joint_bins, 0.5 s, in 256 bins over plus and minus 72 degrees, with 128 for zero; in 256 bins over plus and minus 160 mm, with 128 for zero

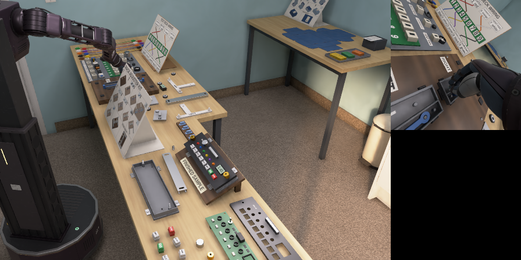R joints 60 40 -100 60 29 -41 92, 589 -322 836, 5 -4 -100, 87 -49 6, 1, tips 13 33 104, 21 45 106, 5 48 105, -8 33 49, -17 32 45. Torso joints 790. Base. Camera -1236 -974 1707, 83 11 -55, 13 -99 0

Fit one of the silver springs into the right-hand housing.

125 133 129 132 125 129 131 0 128 128 128 128 128 128 128 128 128 128 128 128 128 128 128 128 128 128 128
